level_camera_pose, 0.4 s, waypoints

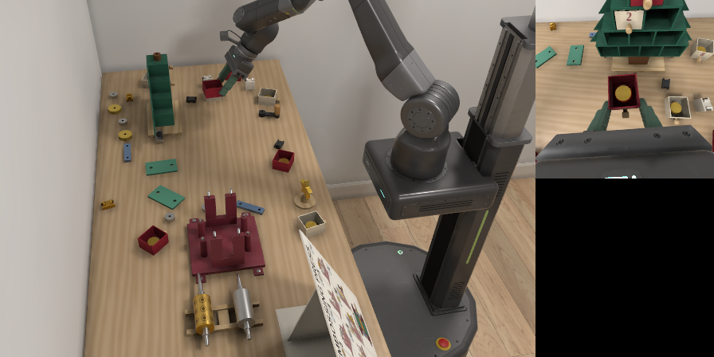R -127 969 1498, -57 80 -18, -29 1 96, 49. Base. Camera 1097, 1 67 74, 100 -2 0
R468742624443580482471501596049 B500500500

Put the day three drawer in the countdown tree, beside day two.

R447735635439578484475501597046
